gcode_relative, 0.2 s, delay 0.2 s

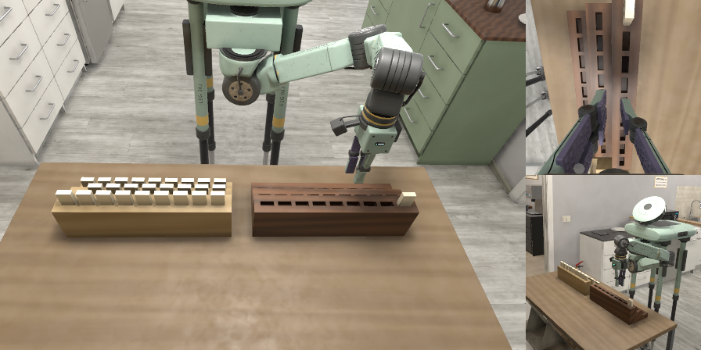R 620 248 188, 0 1 -100, 100 0 0, 18. Base. Camera 1135 -19 742, -67 8 -74, 4 100 7

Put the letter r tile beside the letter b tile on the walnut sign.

G91 G1 X-7.8 Y-48.4 Z-4.9
